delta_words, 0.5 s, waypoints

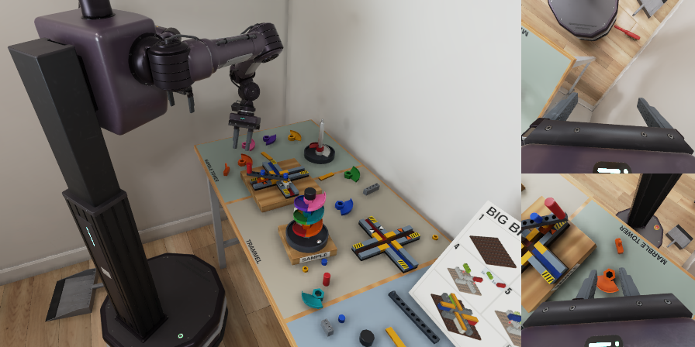R -88 716 1149, -16 88 -44, -93 1 36, 40. L -354 665 1406, 0 100 0, -81 0 58, 110. Base. Camera 797, -1 59 81, 100 2 0

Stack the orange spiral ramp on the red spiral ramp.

R down 59 away 1 tipaway 1 L right 0 B500500500
